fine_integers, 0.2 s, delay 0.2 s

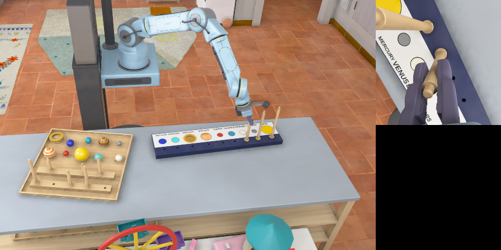R 549 -488 141, 42 -9 -90, -20 -98 0, 11. Camera 27 -1695 1199, 15 75 -65, 99 -15 5
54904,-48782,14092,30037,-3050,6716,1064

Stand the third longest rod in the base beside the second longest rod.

54920,-48773,14093,30034,-3036,6679,2182
